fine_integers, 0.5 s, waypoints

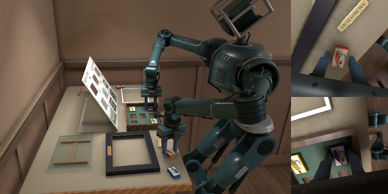R 426 -138 26, 0 0 -100, -100 1 0, 36. L 401 265 20, 1 0 -100, -93 -36 -1, 43. Base. Camera 619 1137 648, -12 -91 -40, -99 12 2
42560,-13850,2603,-22066,22345,-44,3575,40058,26452,1991,-25898,17681,-63,4262,0,0,0

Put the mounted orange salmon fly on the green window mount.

42601,-13859,2698,-22101,22304,-62,3575,40069,26440,1997,-25843,17805,26,0,4,-18,2
